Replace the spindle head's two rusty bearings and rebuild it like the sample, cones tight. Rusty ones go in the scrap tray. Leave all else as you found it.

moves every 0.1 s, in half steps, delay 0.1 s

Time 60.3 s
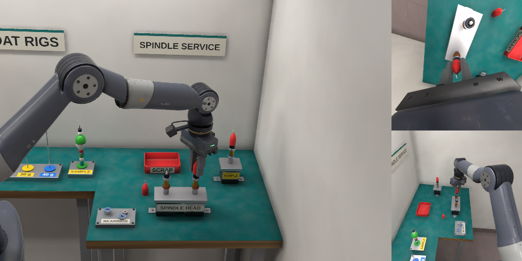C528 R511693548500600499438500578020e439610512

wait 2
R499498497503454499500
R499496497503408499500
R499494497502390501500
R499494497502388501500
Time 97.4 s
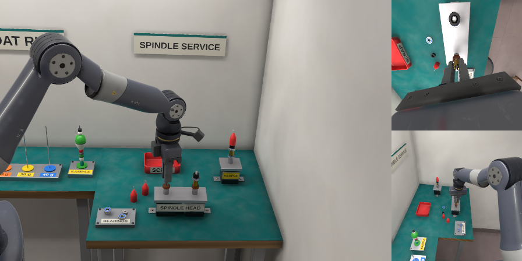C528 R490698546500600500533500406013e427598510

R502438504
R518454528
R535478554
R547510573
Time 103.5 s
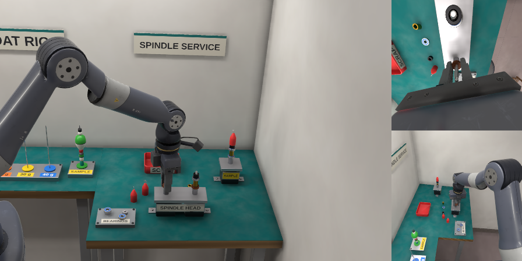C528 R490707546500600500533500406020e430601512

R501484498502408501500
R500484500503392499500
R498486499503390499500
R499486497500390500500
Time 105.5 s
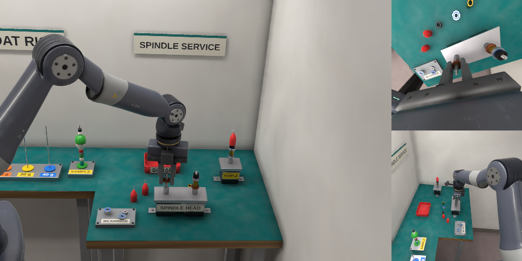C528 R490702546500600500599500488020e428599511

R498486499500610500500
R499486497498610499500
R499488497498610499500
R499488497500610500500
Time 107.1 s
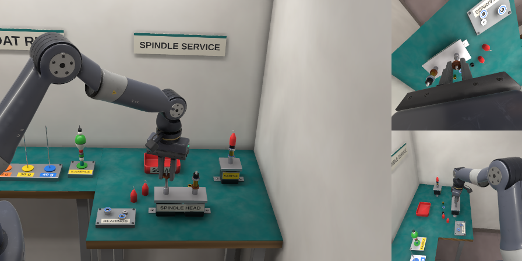C528 R490698547500600500405500531020e427598510

R499490497500522500500
hold
hold
R499488497500454500500
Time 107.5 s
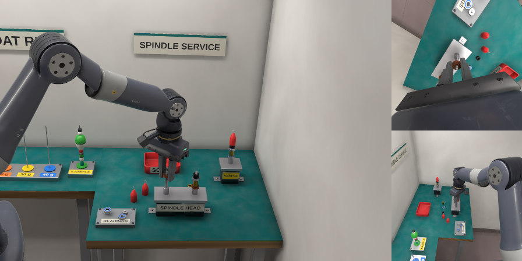C528 R490698547499600500417500556020e427598510

R499488497500408500500
R499486497503390499500
R499486497503388499500
R499486497500388500500
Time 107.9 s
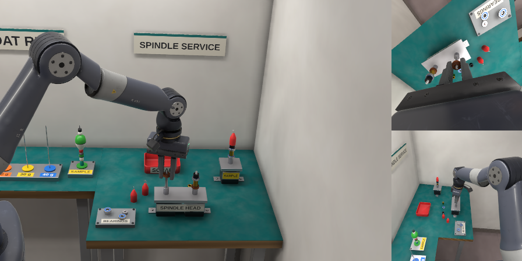C528 R490697547500600500400500506020e427598510

R499486497500390500500
R499486497502392501500
R499488497502392501500
R498494496500390500500
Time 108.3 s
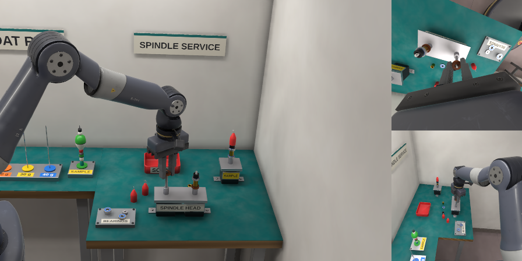C528 R491695547500600500429500429020e426597509

R497498498500390500500
R498496499502388501500
R498494499502398501500
R499492497500436500500
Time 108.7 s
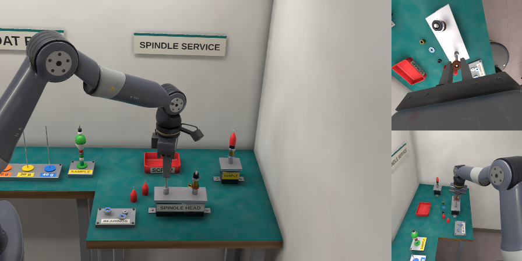C528 R490694547500600500505500400020e426597509

R498488496
R498480499
R497472505
R493470531500502500500
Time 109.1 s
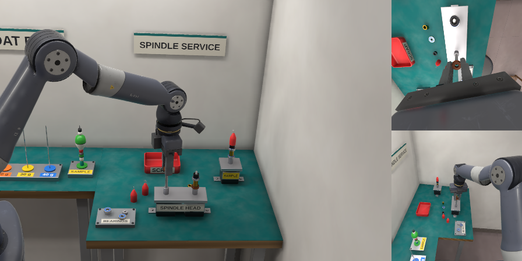C528 R490692546500600500532500405020e425596509

R487476560500506500500
R481492585500508500500
R479506600500510500500
R478512604500510500500
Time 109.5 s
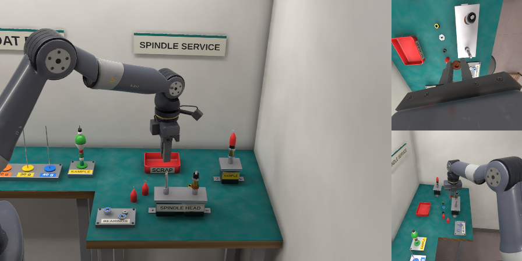C528 R487688561500600500528500404020e424600517

R478512604502508501500
R478512604502508501500
R478516604501510498500
R479530600501512498500
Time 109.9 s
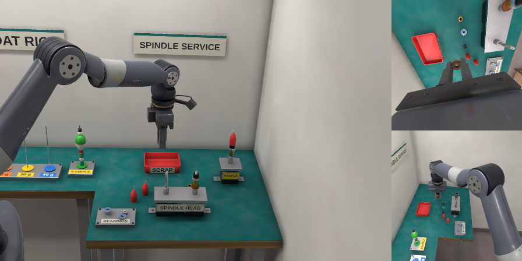C528 R484690582499600499522500402020e425607527

R481546589502512501500
R485566570502510501500
R489580552501508498500
R495576527501506498500
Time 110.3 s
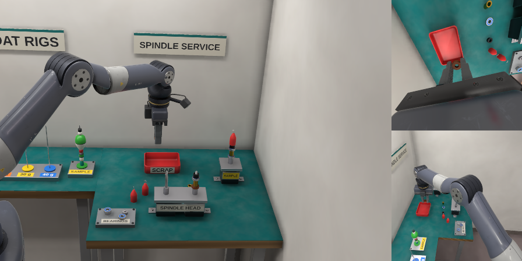C528 R480701602499600499514499401020e427621540

R496562510503506499500
R497538501
R499520497500500500500
R499506497
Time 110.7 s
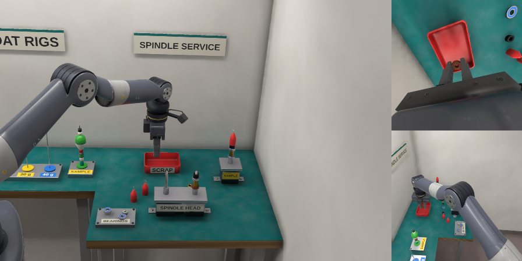C528 R479715606500600500509500400020e428629544

R499500497
hold
hold
R501504498
R503512499
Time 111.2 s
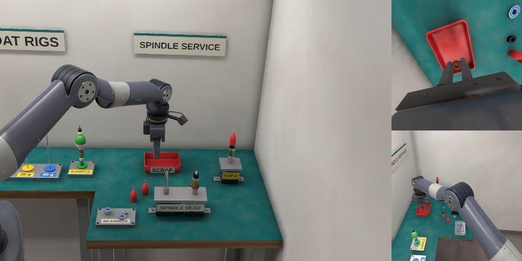C528 R479716606500600500510500400020e428630545

R503524499
R500534500
R498536499
R498530499
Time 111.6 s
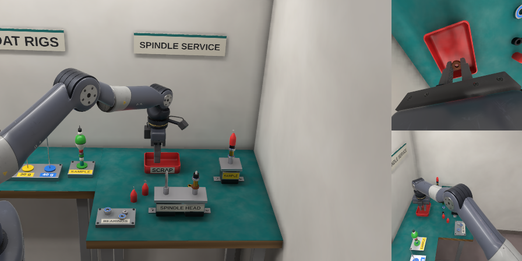C528 R480721607500600500510500400020e429633546

R499518497
R499506497
hold
R499500497500498500510
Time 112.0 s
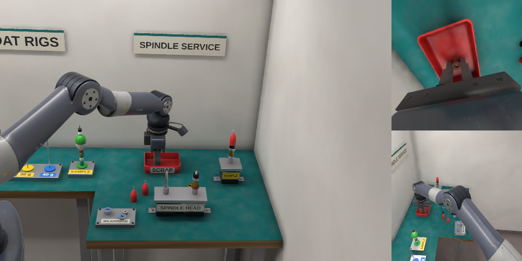C528 R480726607500600500510500400020e430636546

R499498497500498500509
hold
hold
hold
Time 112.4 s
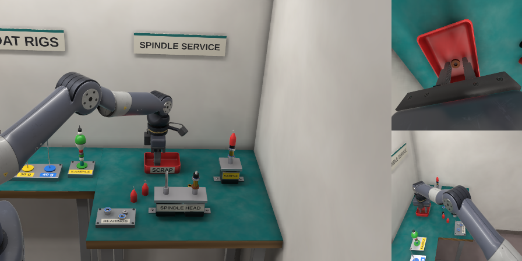C528 R480726607500600500511500401029e430636546

hold
R498490499
R498480499
R499462497
R499450494
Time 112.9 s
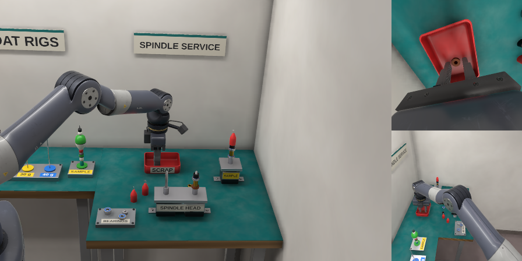C528 R479724607500600500511500401029e430635546

R490444475501498498500
R478450451500494500500
R470466427500492500500
R463488411500492500500
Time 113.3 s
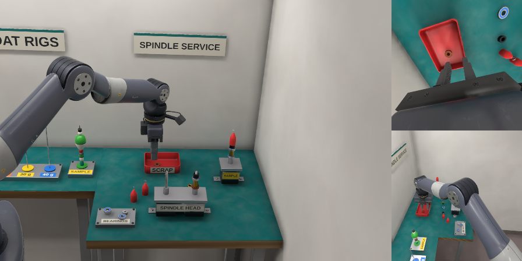C528 R477713600500600500514500401029e427623541

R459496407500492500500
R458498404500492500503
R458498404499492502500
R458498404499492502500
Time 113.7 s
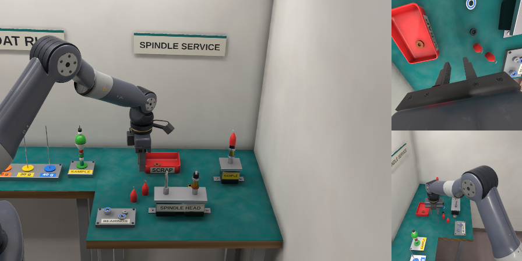C528 R468712579500600500520500402032e421607530

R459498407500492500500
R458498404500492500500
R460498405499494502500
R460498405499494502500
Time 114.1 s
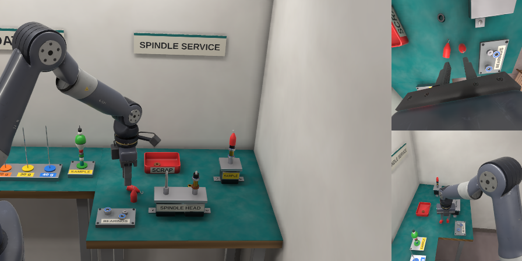C528 R459712559500600501526500403032e416595519

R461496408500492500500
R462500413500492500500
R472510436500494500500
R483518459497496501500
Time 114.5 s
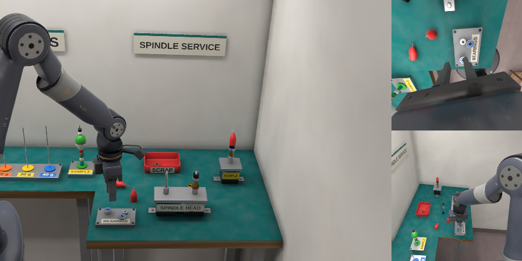C528 R450713540500600501531501405032e411588508

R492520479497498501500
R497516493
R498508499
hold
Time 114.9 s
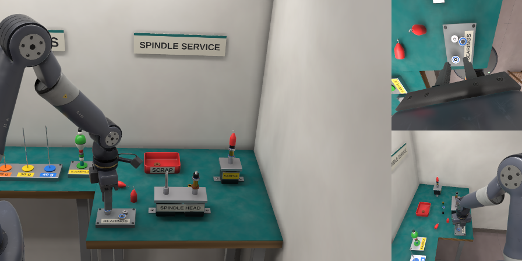C528 R449717536500600500532500405032e412588508

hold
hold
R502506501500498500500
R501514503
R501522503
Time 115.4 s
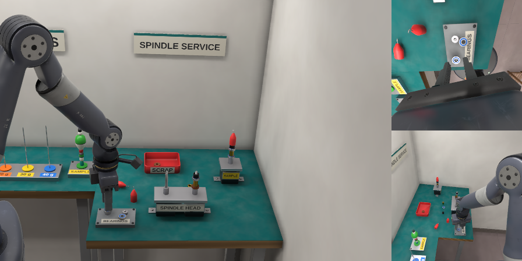C528 R449718537500600500533500406032e413589509

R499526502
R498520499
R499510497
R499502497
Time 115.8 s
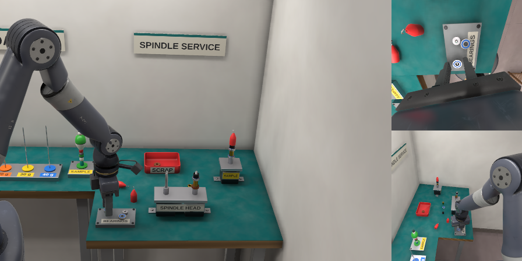C528 R449723537500600500533500406032e416591511

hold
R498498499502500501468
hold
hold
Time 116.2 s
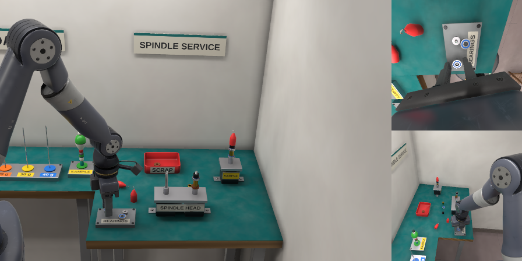C528 R449723537499600500533501406026e416591511

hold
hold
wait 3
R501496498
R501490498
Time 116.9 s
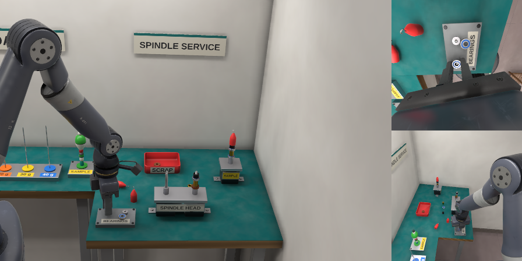C528 R449723537499600500533501406020e416591511

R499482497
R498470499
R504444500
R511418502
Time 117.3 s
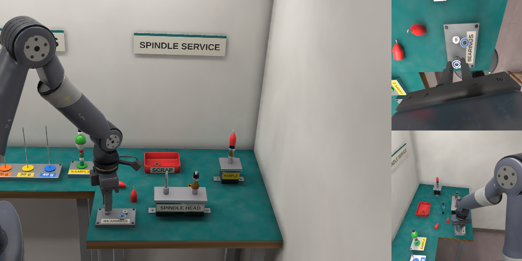C528 R449718537499600500533501406020e413589509

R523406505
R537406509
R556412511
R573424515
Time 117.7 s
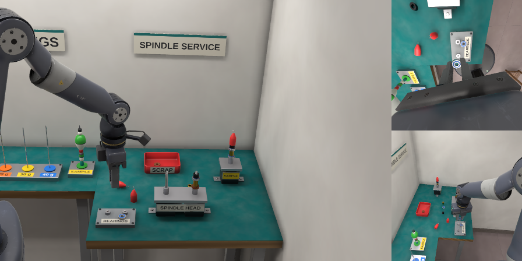C528 R455697539499600501533501406020e405584502

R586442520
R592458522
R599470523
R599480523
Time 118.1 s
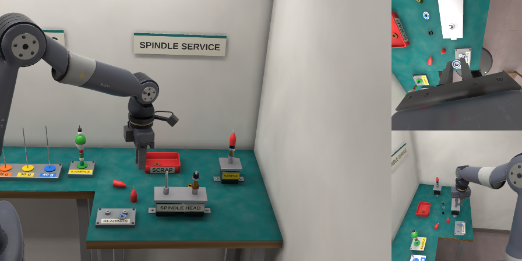C528 R475685543499600500533501406020e411586503

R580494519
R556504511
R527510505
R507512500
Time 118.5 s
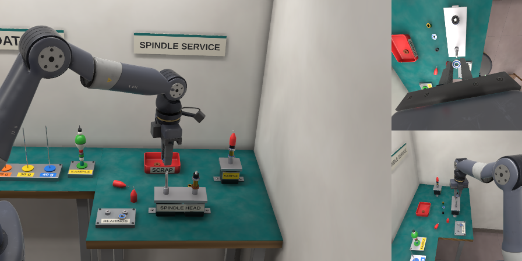C528 R490684547499600500533500406020e422594507

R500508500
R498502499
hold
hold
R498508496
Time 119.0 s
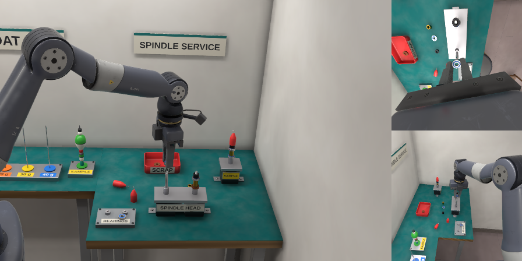C528 R491686547499600500533500406020e424595508

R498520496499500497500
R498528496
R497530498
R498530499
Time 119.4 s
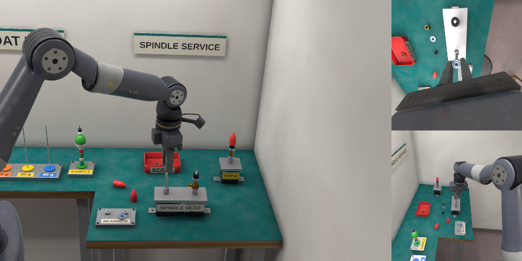C528 R491690546500600500533500406020e424595508

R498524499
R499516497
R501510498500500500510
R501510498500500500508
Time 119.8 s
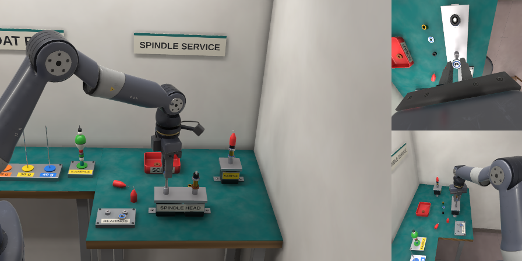C528 R490695546501600500533500406020e426597509

hold
hold
R498494499
R498486499
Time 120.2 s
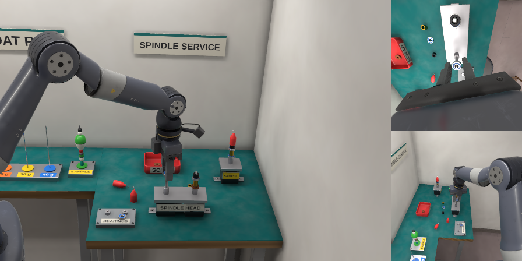C528 R491696546500600500533500406028e426597510

R498478499
R499480497
R499488497
R498494499
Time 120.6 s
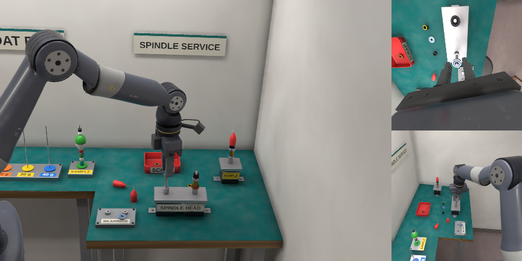C528 R491693547501600500533500406028e425596509

hold
hold
R499498497500500500484
hold
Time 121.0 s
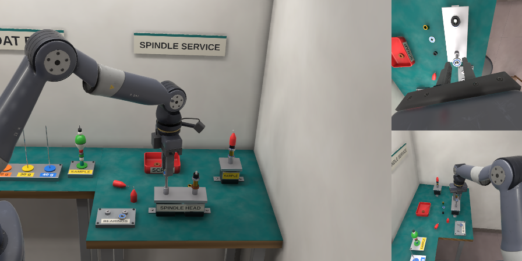C528 R491692547500600500533500406028e425596509

hold
hold
R498500499
R498508499
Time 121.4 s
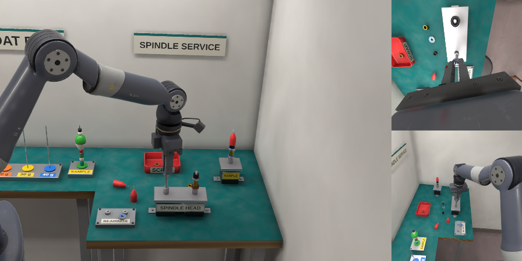C528 R491692547500600500533500406012e425596509

R497516498
R498528496
R498544496
R498552496
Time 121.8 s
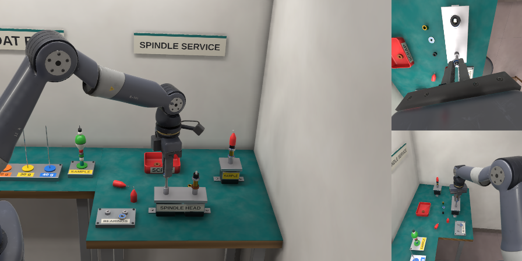C528 R491695547501600500533500406012e426597509

R498554499
R498552499
R498548496
R498538496
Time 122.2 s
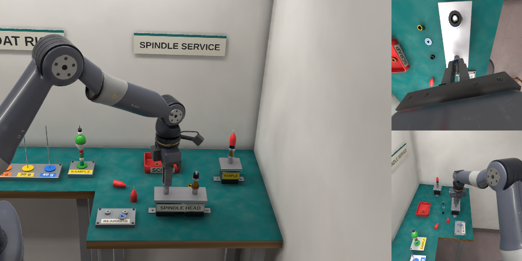C528 R491704547501600500533500406012e429600511

R498528496
R498530496
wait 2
R498520496
R498508496
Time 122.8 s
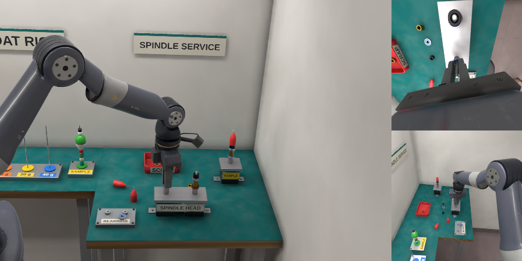C528 R491704547501600500533500406012e429600511

R498482496
R498452496
R498428499
R502428504500500500504
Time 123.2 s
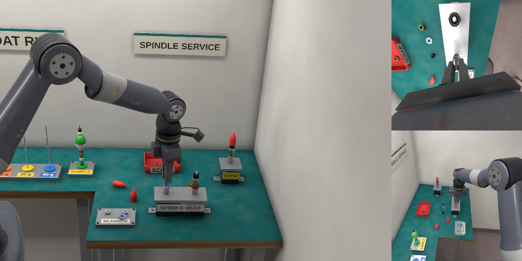C528 R490695546500600500533500406012e426597509

R517448527
R533476553500500500509
R546506570
R551528578500500500514
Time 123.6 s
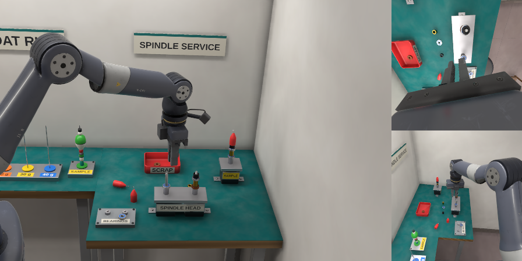C528 R496688555500600500533500406012e427599512

R548548574
R542564566
R531580549
R521586531
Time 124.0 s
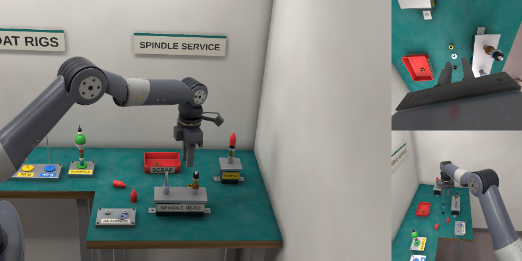C528 R506700570500600499533499406026e438617523

R511576516
R504558505
R500538500
R499520497
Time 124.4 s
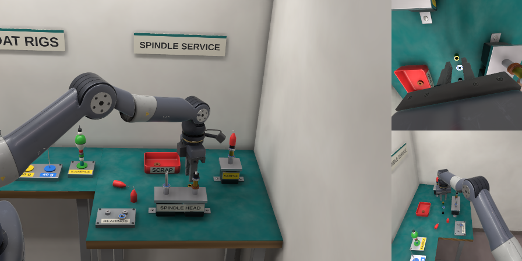C528 R508716574500600499533499406026e443628528

R498508499
hold
hold
hold
R501508498
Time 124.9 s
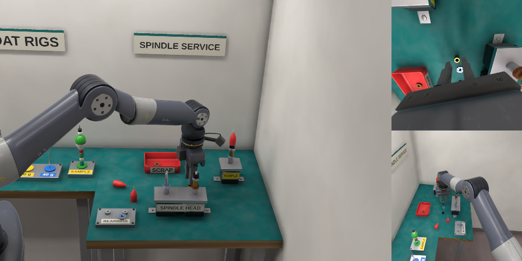C528 R508718574500600500533500406026e443630528

R502520497502500501500
R500530496
R499534497
R498526499
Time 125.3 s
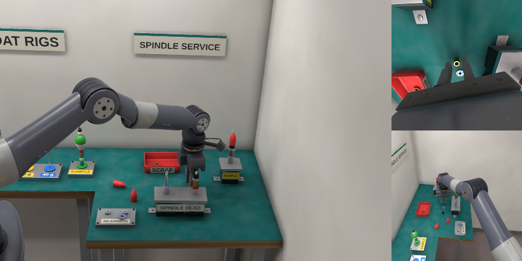C528 R508723574500600500533500406026e444632529

R498510499
hold
R499500497
R499500497500500500474
